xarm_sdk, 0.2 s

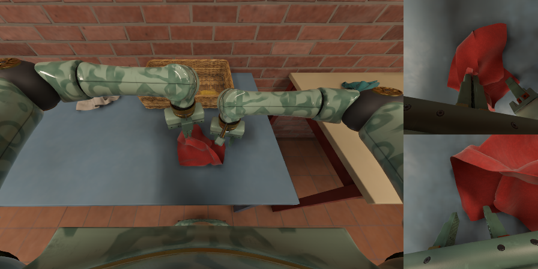R 444 -87 26, -1 0 -100, 19 98 0, 46. L 436 52 96, -1 0 -100, 26 -96 -1, 2. Base. Head 0 56. Camera 163 0 498, 56 0 -83, 0 -100 0
right.set_servo_cartesian([444.1, -87.1, 26.1, -180.0, -0.5, 169.1])
right.set_gripper_position(359)
left.set_servo_cartesian([436.3, 52.0, 96.0, -179.6, 0.6, 15.2])
left.set_gripper_position(16)
base.move(0.0, 0.0, 0.0)
head.move(0.1, 56.0)

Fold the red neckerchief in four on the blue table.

right.set_servo_cartesian([443.9, -87.2, 17.0, -179.8, -0.6, 169.2])
left.set_servo_cartesian([436.2, 52.2, 95.9, -179.6, 0.6, 15.3])
left.set_gripper_position(11)
base.move(0.0, -0.1, 0.0)
